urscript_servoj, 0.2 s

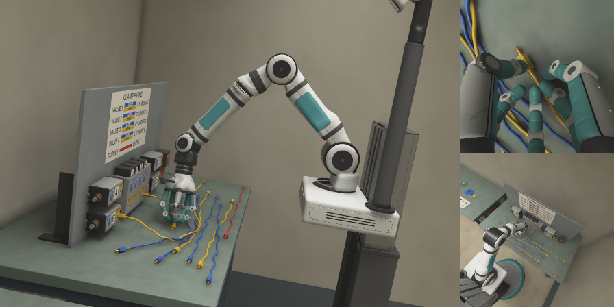R joints -2 37 107 28 41 64, 570 98 27, -2 31 -95, 9 -95 -31, 21, tips 0 -35 147, 23 -8 147, 9 6 147, -8 6 147, -23 -7 147. Torso joints 702. Base. Camera 285 1620 565, 9 -98 -19, -98 -12 15
servoj([-0.0378, 0.6419, 1.8602, 0.4953, 0.7138, 1.1254])
rq_move(221)
set_thumb([0.000, -0.035, 0.147])
set_index([0.023, -0.008, 0.147])
set_middle([0.009, 0.006, 0.147])
set_ring([-0.008, 0.006, 0.147])
set_little([-0.023, -0.007, 0.147])
set_torso([0.702])
set_base([0.000, 0.000, 0.0000])

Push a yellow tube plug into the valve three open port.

servoj([-0.0385, 0.6512, 1.8586, 0.5003, 0.7051, 1.1196])
rq_move(245)
set_thumb([0.000, -0.036, 0.147])
set_middle([0.004, 0.005, 0.146])
set_ring([-0.004, 0.006, 0.146])
set_little([-0.024, -0.007, 0.147])
set_base([0.000, 0.000, -0.0002])
